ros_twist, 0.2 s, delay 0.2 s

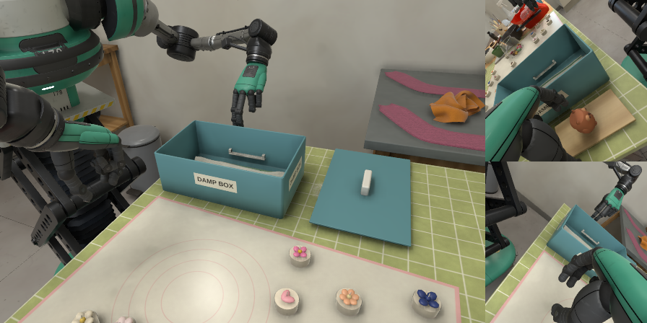R 397 -114 161, 0 1 -100, -24 97 1, 32, tips 15 23 124, 24 70 125, 6 70 125, -10 40 66, -21 39 59. L 349 348 90, 0 0 -100, -23 97 0, 90, tips 15 6 125, 24 -99 125, 6 -99 126, -10 -41 66, -22 -39 60. Base. Camera 848 -298 458, -53 66 -53, 80 60 -5

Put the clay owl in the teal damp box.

right_twist: {linear: {x: 0.000, y: 0.000, z: 0.000}, angular: {x: 0.00, y: 0.00, z: 0.00}}
right_gripper: {position: 0.032}
right_thumb: {thumb_x: 0.000, thumb_y: 0.000, thumb_z: 0.000}
right_index: {index_x: 0.000, index_y: 0.000, index_z: 0.000}
right_middle: {middle_x: 0.000, middle_y: 0.000, middle_z: 0.000}
right_ring: {ring_x: 0.000, ring_y: 0.000, ring_z: 0.000}
right_little: {little_x: 0.000, little_y: 0.000, little_z: 0.000}
left_twist: {linear: {x: 0.000, y: 0.000, z: 0.000}, angular: {x: 0.00, y: 0.00, z: 0.00}}
left_gripper: {position: 0.090}
left_thumb: {thumb_x: 0.000, thumb_y: 0.000, thumb_z: 0.000}
left_index: {index_x: 0.000, index_y: 0.000, index_z: 0.000}
left_middle: {middle_x: 0.000, middle_y: 0.000, middle_z: 0.000}
left_ring: {ring_x: 0.000, ring_y: 0.000, ring_z: 0.000}
left_little: {little_x: 0.000, little_y: 0.000, little_z: 0.000}
cmd_vel: {linear: {x: 0.000, y: 0.000}, angular: {z: 0.00}}
